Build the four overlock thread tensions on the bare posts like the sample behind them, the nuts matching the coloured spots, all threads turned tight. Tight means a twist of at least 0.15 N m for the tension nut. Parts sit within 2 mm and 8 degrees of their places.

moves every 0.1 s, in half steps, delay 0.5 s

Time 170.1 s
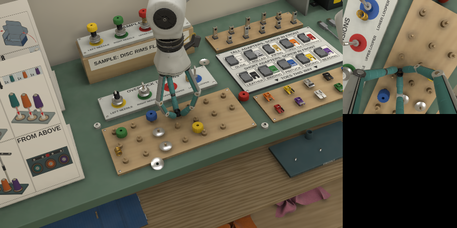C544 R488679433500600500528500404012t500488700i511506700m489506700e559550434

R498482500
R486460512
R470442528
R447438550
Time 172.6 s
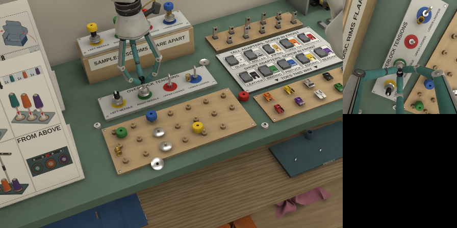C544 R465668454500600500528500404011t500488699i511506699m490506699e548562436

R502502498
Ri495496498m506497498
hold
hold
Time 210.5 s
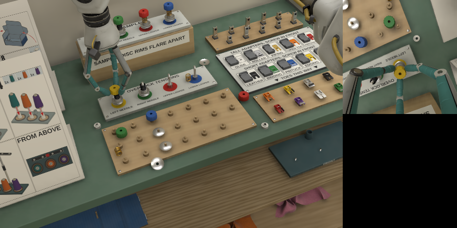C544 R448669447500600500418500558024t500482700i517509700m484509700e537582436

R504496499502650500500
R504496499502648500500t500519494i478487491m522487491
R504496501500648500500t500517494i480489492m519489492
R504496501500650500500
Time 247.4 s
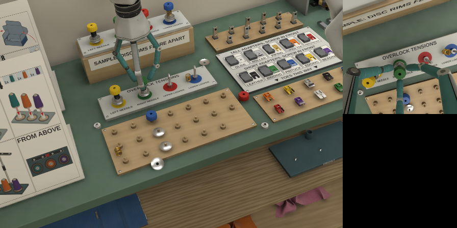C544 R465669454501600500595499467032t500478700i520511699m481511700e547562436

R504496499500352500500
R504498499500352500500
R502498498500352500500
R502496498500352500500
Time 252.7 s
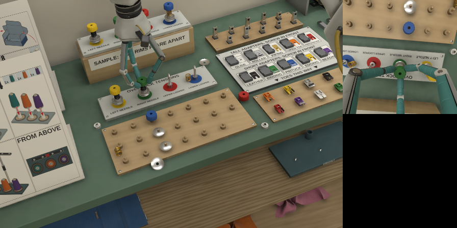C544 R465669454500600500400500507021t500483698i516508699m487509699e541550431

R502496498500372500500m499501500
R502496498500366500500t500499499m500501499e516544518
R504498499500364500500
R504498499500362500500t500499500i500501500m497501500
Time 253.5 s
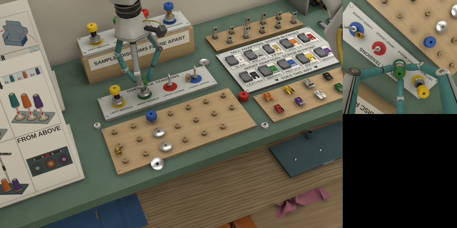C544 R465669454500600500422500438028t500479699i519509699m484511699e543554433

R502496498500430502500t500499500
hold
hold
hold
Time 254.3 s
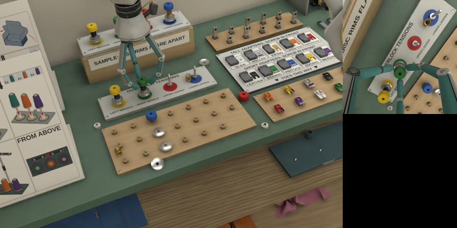C544 R465669454500600499541499409033t500477699i520511699m481512700e547560435

R502498498500512500500t500504500i496498500m505497500
R502498498500512500500t500500501i500500499m500499499
R502498498500512500500t500507498i489494496m511493496
R504496499500512500500t500515494i479488491m521487491
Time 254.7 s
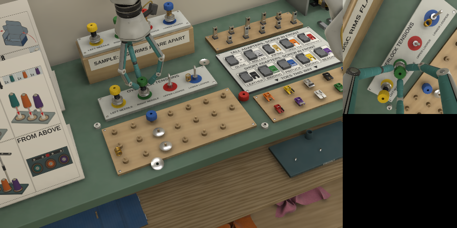C544 R465669454500600500540500408029t500478699i518510699m482511700e547560435

R502496498500512500500t500522491i471484488m528483487
R502496498500512500500i472485488
R502496498500514500500t500520493m528484487
R502496498500526500500t500519493
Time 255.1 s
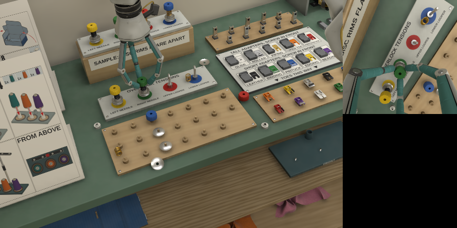C544 R465669454500600500534500406025t500481700i517509699m484510700e546560435

R502496498502542500500
R504494499502554500500
R504494499502558500500i471488488m525481488
R504496499500558500500e496508501
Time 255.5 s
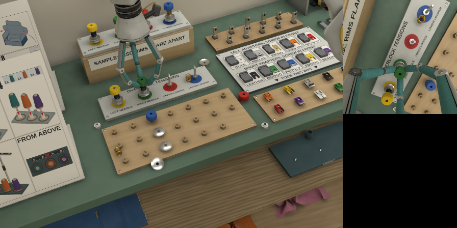C544 R465669454500600500527499404021t500483698i515508699m486509699e546560435

R504496497500560500500i469491488m522477488
R504496497500560500500i467493488m520476488
R504496497500558500500
R504496497500546500500i467495488m520474488
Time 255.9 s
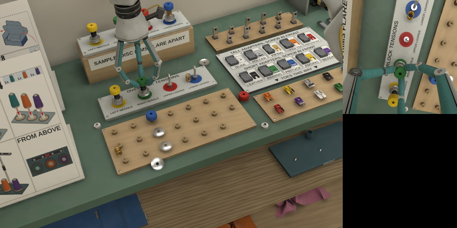C544 R465669454500600500503500400021t500484698i517506699m488512699e546559435

R504496497500534500500
R504496497500526500500i466496488m519473488
R504496499500496500500
Ri466498488m519471488
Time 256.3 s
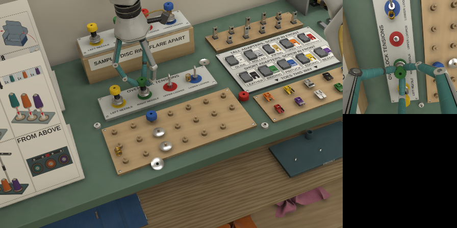C544 R465669454500600500468500405021t500484698i517504699m489512699e545558434

hold
R502496498
Ri467497488m520471487
Rt500514495i475497491m518484491
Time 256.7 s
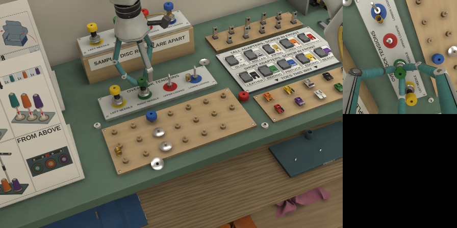C544 R465669454501600500450500413020t500484698i517505699m489512699e545557434

Rt500505499i491499498m505493498
Rt500499500i501500500m499500500
Rm499500500
Rt500498500i501501500m498500500
Rt500498500i501502500m498500500
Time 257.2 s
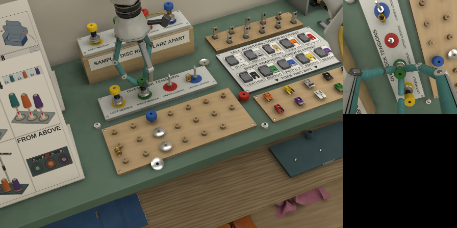C544 R465669454501600500456500410020t500484698i515507699m487511699e545557434

Rt500496500i502502500m496501500
Rt500498500m497501500
Rt500498500i502502500m496501500
Rt500499501i501503500m497499500
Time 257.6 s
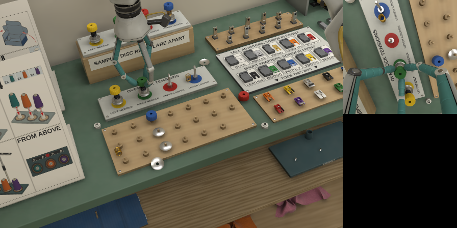C544 R465669454501600500456500410025t500482698i518507699m486513700e545557434

Rt500498501m497499500
R502492498
R504482497t500499500
R508462485m500499500
R512448469
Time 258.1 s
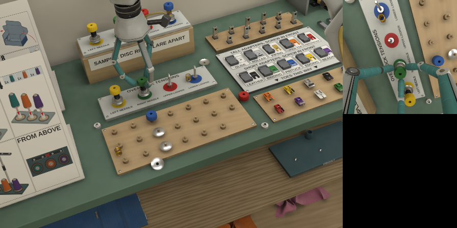C544 R465669454501600500456500410032t500478698i520509699m482514700e545557434

R519458444
R526482421
R532504405
R535514402500500502500
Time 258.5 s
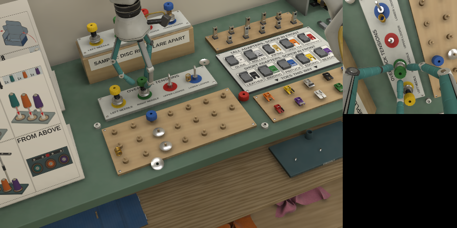C544 R465668454501600500456500410035t500476699i521512699m479513700e545557434

R535520402
R534522404
R529528415e494502499
R523532428e492510503
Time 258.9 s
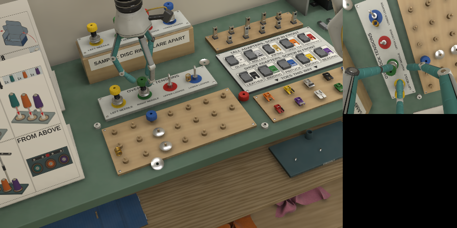C544 R468662446500600500456500410035t500476699i521512699m479512700e548549432

R516524456e491516505
R509512477
hold
hold
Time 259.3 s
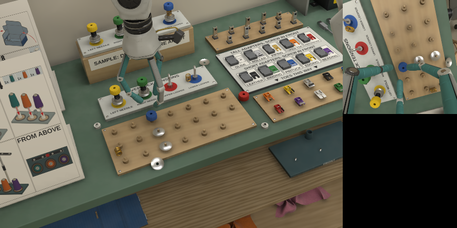C544 R473666430500600501456500410035t500476699i521512699m479512700e549543430

hold
hold
hold
Rt500499501i501501501m499500500
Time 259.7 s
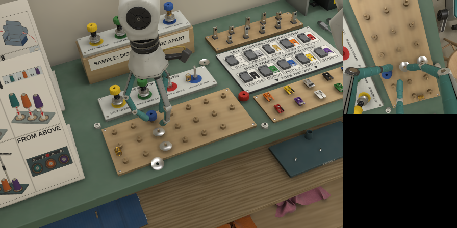C544 R476670421500600500456500410035t500476699i521512699m479512700e548544430

Rt500489503i509506503m491505502
Rt500466505i529517505m471517505
Rt500451502i547527502m453527502
Rt500451498i549528497m452528497
Rt500463495i532519495m468519495
Rm485509496
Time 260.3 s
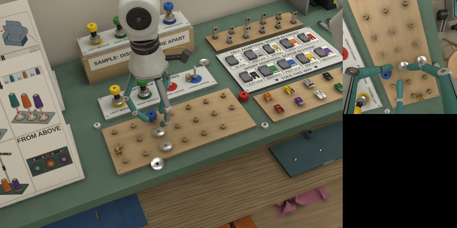C544 R476670420500600500456500410037t500475700i522512700m478512700e548544430

Ri504502498
hold
Rt500503500i498499500m502499500
Rt500509500i493496500m507496500
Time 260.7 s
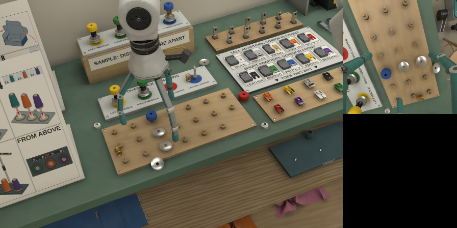C544 R476670420500600500456500410159t500416702i575544702m425543702e548544430

Rt500512500i490494500m510494500
R502498498500498500500t500511500i491494500m510494500
Rt500511500i491494500m510494500
R502498496500494500500t500511500i490495500m510494500
R502498496502492500500t500511500i490495500m510494500
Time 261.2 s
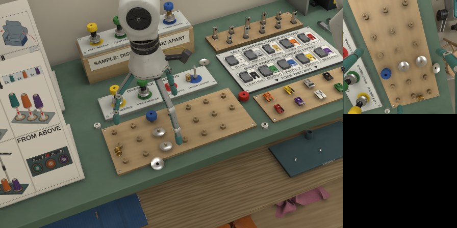C544 R476670420500600500456500410175t500406700i582547700m418547700e548544430

R503498494502490500500t500511500i490495500m510494500
R505498495500488500500t500511500i490494500m510494500
R505498495500486500500t500511500i490494500m510494500
R505500495500482500500t500511500i490494500m510494500
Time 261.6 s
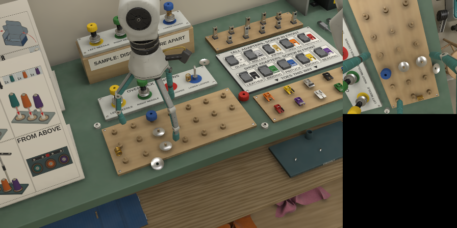C544 R476670420500600500456500410143t500422700i568539700m432539700e548544430

R505500493500480500500t500511500i490494500m510494500
R503500492500476500500t500512500i490494500m510494500
R505500491500472500500t500512498i490494499m510494497
R505502491500468500500t500512487i490494489m511494487
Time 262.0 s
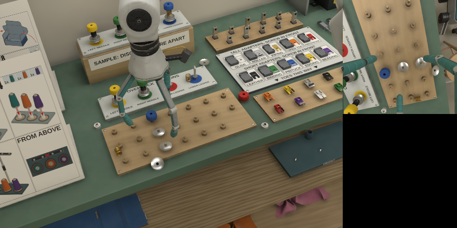C544 R476670420500600500462500407113t500437700i555532700m446531700e548544430

R505504489500464500500t500512476i490494479m510494477
R506504487500460500500t500512472i490494471m510495473
R506506485500456500500t500510482i491495480m508496482
R506508485500452500500t500502499i497498499m503499499
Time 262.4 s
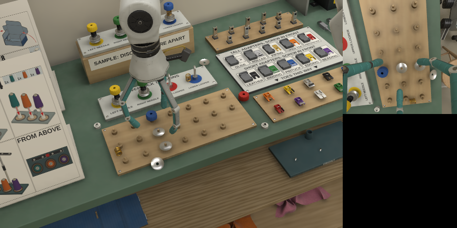C544 R477671419500600500474500403082t500453700i542524700m459523699e549545430

R506512483500446500500t500499499i501501498m499501498
R508512483500442502500t500503498i502501499m502498498
R508514481500438502500t500509493i495497494m509494493
R508514481500434502500t500499499i500500498m501499499
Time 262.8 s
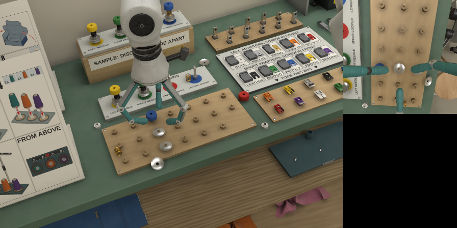C544 R477672417500600500496500400046t500471671i526515672m475515671e549546431

R509516477500428500500t500499500i500500498m500500499
R509518475502422500500t500497502i501500500m496503502
R509520475502416500500i499499500
R509522475500412500500
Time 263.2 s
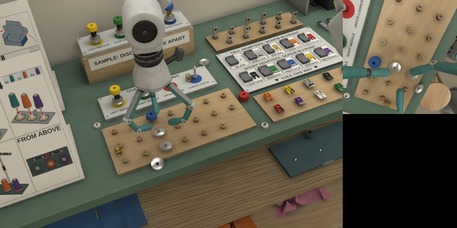C544 R478674415500600500528500404041t500474668i525515669m477513668e549549432

R509524473500410500500
R509526473500412500500
R507518479500436500500
hold
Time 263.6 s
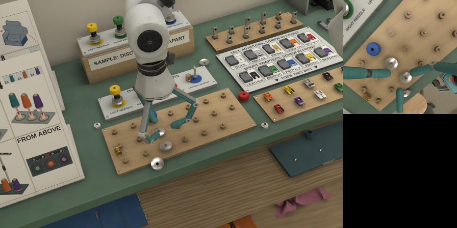C544 R479678411500600500566500425039t500474667i524513667m478513667e549552433

R502500496
hold
hold
hold
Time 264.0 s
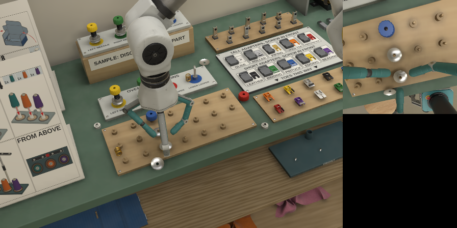C544 R481682407500600500595500467039t500474668i523513667m478513668e548556434

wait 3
R500498498
hold
hold
R502498498
hold
